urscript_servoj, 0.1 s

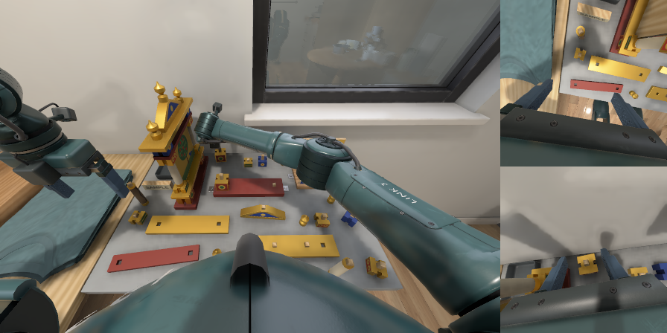R joints 76 -13 -85 48 -144 65 66, 643 125 102, 68 6 -73, 9 -100 0, 62. L joints 119 83 -105 130 -78 99 -133, 319 330 213, 0 0 -100, 0 -100 0, 110. Torso joints 312. Base. Head 0 46. Camera 110 0 502, 70 0 -72, 0 -100 0
servoj([1.3219, -0.2283, -1.4787, 0.8356, -2.5216, 1.1332, 1.1440]) # right
rq_move(110) # right
servoj([2.0813, 1.4428, -1.8274, 2.2614, -1.3608, 1.7214, -2.3134]) # left
rq_move(0) # left
set_torso([0.312])
set_base([0.000, 0.000, 0.0000])
set_head([-0.0008, 0.7977])

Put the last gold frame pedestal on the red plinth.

servoj([1.3312, -0.2256, -1.4829, 0.8427, -2.5120, 1.1375, 1.1458]) # right
servoj([2.1043, 1.4395, -1.8367, 2.2585, -1.3497, 1.7294, -2.3124]) # left
set_torso([0.302])
